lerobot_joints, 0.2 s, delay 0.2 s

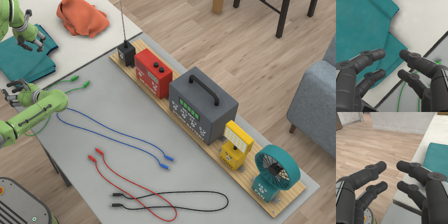R joints 1 -28 83 21 113 -121 24, 405 33 111, -18 94 -27, 98 19 0, 14, tips 18 -15 147, 18 15 147, -18 16 146, -18 -15 146. L joints -16 27 18 78 111 145 -112, 620 95 155, 24 11 -97, 43 -90 0, 20, tips 18 18 147, 18 -18 146, -18 -18 146, -18 18 146. Torso joints 676. Base. Camera -1 -1029 1331, 46 33 -82, 58 -82 0
{"right_j1.pos": 1.4, "right_j2.pos": -27.5, "right_j3.pos": 83.1, "right_j4.pos": 20.7, "right_j5.pos": 113.1, "right_j6.pos": -120.9, "right_j7.pos": 24.4, "right_grip.pos": 11, "right_thumb_x.pos": 18.4, "right_thumb_y.pos": -15.4, "right_thumb_z.pos": 146.8, "right_index_x.pos": 18.4, "right_index_y.pos": 14.9, "right_index_z.pos": 146.6, "right_middle_x.pos": -18.4, "right_middle_y.pos": 15.6, "right_middle_z.pos": 146.3, "right_ring_x.pos": -18.4, "right_ring_y.pos": -15.4, "right_ring_z.pos": 146.5, "left_j1.pos": -15.6, "left_j2.pos": 27.5, "left_j3.pos": 17.7, "left_j4.pos": 78.3, "left_j5.pos": 111.5, "left_j6.pos": 145.1, "left_j7.pos": -112.0, "left_grip.pos": 16, "left_thumb_x.pos": 18.4, "left_thumb_y.pos": 18.2, "left_thumb_z.pos": 146.7, "left_index_x.pos": 18.4, "left_index_y.pos": -18.0, "left_index_z.pos": 146.1, "left_middle_x.pos": -18.4, "left_middle_y.pos": -17.6, "left_middle_z.pos": 146.2, "left_ring_x.pos": -18.4, "left_ring_y.pos": 17.6, "left_ring_z.pos": 146.2, "t1.pos": 676.0, "forward.pos": 0.0, "left.pos": 0.0, "turn_left.pos": 0.0}

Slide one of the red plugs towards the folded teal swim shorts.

{"right_j1.pos": 1.7, "right_j2.pos": -27.4, "right_j3.pos": 83.1, "right_j4.pos": 20.5, "right_j5.pos": 113.4, "right_j6.pos": -121.4, "right_j7.pos": 24.4, "right_grip.pos": 12, "right_thumb_x.pos": 18.4, "right_thumb_y.pos": -15.6, "right_thumb_z.pos": 146.8, "right_index_x.pos": 18.4, "right_index_y.pos": 15.2, "right_index_z.pos": 146.7, "right_middle_x.pos": -18.4, "right_middle_y.pos": 15.9, "right_middle_z.pos": 146.4, "right_ring_x.pos": -18.4, "right_ring_y.pos": -16.0, "right_ring_z.pos": 146.5, "left_j1.pos": -15.9, "left_j2.pos": 27.6, "left_j3.pos": 17.7, "left_j4.pos": 78.1, "left_j5.pos": 111.2, "left_j6.pos": 145.2, "left_j7.pos": -111.8, "left_grip.pos": 16, "left_thumb_x.pos": 18.4, "left_thumb_y.pos": 17.7, "left_thumb_z.pos": 146.0, "left_index_x.pos": 18.4, "left_index_y.pos": -18.3, "left_index_z.pos": 146.2, "left_middle_x.pos": -18.4, "left_middle_y.pos": -17.6, "left_middle_z.pos": 146.4, "left_ring_x.pos": -18.4, "left_ring_y.pos": 17.6, "left_ring_z.pos": 146.4, "t1.pos": 676.0, "forward.pos": 5.7, "left.pos": -57.6, "turn_left.pos": -2.6}
